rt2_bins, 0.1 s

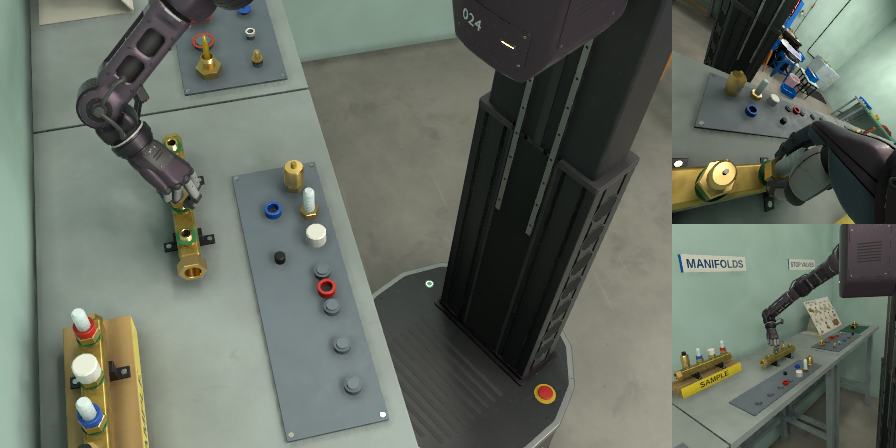R 455 -294 88, 0 1 -100, -42 91 0, 24, tips 12 20 104, 20 57 106, 6 57 105, -9 35 48, -18 35 43. Base. Camera 786 499 1123, -38 -46 -80, -77 63 0

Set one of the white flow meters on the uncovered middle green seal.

0 128 128 127 128 128 128 226 128 128 128 128 128 128 128 128 128 128 128 128 128 128 128 128 128 128
